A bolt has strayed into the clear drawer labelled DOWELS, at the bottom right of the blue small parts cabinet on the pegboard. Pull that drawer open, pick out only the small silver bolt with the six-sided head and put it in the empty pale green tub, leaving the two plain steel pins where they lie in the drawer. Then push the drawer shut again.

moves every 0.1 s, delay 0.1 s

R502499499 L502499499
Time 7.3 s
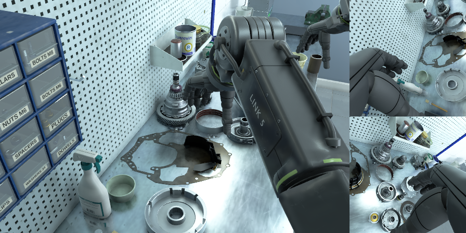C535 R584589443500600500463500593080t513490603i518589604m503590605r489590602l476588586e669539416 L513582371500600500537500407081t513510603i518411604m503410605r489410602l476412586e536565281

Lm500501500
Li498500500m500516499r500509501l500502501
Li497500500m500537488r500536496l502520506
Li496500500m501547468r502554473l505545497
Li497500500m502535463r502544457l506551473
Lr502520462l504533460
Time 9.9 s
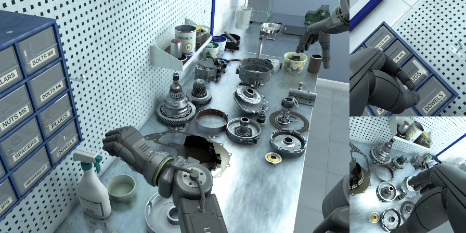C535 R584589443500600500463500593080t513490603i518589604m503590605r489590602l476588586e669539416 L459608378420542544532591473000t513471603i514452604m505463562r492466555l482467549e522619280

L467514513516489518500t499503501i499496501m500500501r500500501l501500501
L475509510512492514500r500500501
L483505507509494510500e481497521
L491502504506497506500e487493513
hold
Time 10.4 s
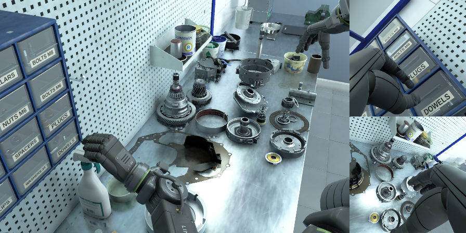C535 R584589443500600500463500593080t513490603i518589604m503590605r489590602l476588586e669539416 L447611383410519540517598492005t512473604i513449605m505463563r492466555l482467550e513624291

L500499500501499502500
hold
hold
L501499499
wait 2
L502498498
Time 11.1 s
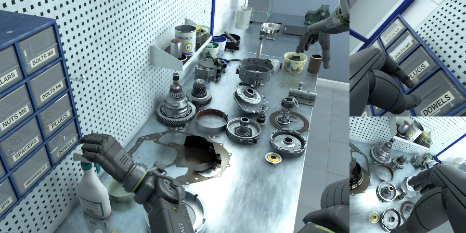C535 R584589443500600500463500593080t513490603i518589604m503590605r489590602l476588586e669539416 L447611383410517539516599493005t512474604i513449605m505463563r492466555l482467550e512623291

L503498498
hold
L503498499
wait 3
L499499501
L496500503
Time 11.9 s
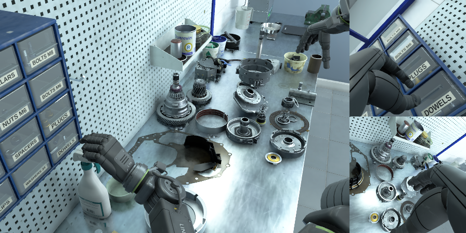C535 R584589443500600500463500593080t513490603i518589604m503590605r489590602l476588586e669539416 L447611382410517539516599493005t512474604i513449605m505463563r492466555l482467550e513623291

L490501506e491490508
L486503508e487485513
L484503510e485480515
L484502509500499500500e486480514
L486500508e488484514
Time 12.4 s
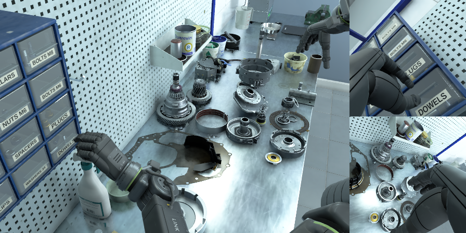C535 R584589443500600500463500593080t513490603i518589604m503590605r489590602l476588586e669539416 L442612385410517539516599493005t512474604i513449605m505463563r492466555l482467550e508617296

L489499505
L492499504
hold
L498500501
hold
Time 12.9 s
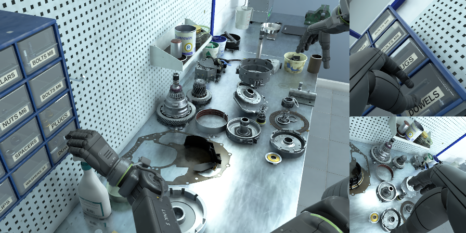C535 R584589443500600500463500593080t513490603i518589604m503590605r489590602l476588586e669539416 L438612388409517538516599493005t512474604i513449605m505463563r492466555l482467550e506615299

hold
hold
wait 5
L503498499t500495500i500504500
hold
Lt500495500i500504500
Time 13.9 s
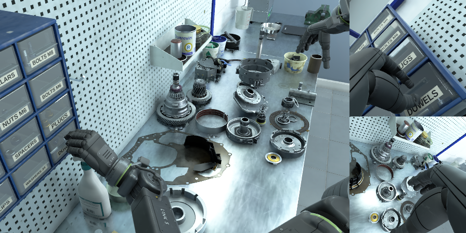C535 R584589443500600500463500593080t513490603i518589604m503590605r489590602l476588586e669539416 L438612388409517538516599493001t512470605i513451605m505463563r492466555l482467550e506615299

Lt500495500i500505500
L501499500t500495500
Lt500495500
Lt501490496i502510496m500500499r500500499l500500499
Lt503480490i504521489m500500497r500500497l500500498
